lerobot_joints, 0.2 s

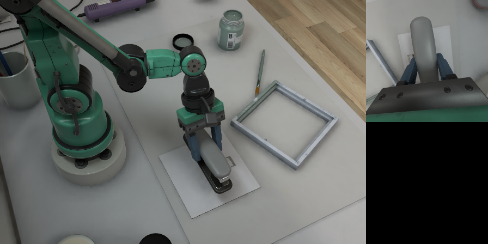R joints 18 -6 142 -22 82 -108, 194 -134 80, 1 -39 -92, -100 -2 0, 36. Camera -32 -467 682, 28 54 -79, 90 -44 2
{"j1.pos": 18.3, "j2.pos": -6.0, "j3.pos": 142.1, "j4.pos": -21.8, "j5.pos": 82.4, "j6.pos": -108.0, "grip.pos": 47}

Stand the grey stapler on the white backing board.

{"j1.pos": 19.8, "j2.pos": -2.1, "j3.pos": 146.5, "j4.pos": -21.7, "j5.pos": 82.0, "j6.pos": -108.9, "grip.pos": 0}
